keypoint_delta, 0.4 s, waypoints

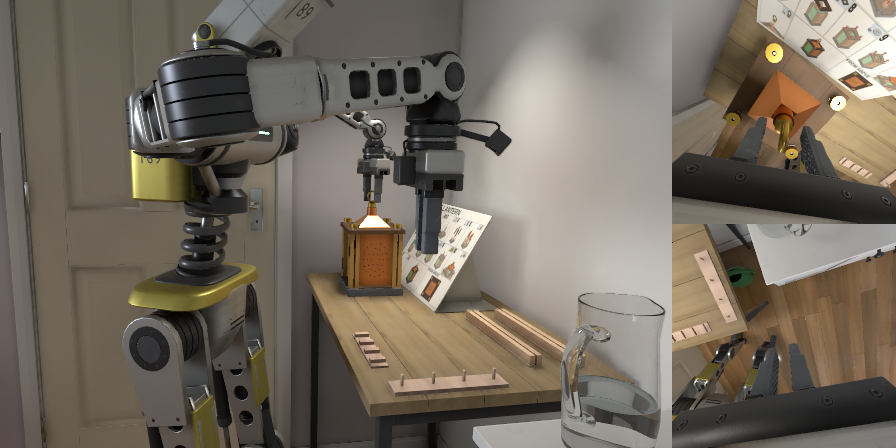R 122 112 616, 0 100 0, 13 0 -99, 16. L 114 129 1464, 0 100 0, 51 0 -86, 45. Base. Camera 1199, 0 14 99, 100 -2 0

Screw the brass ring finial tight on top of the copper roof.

R500500500 L500500500480500533519500467 B500500500
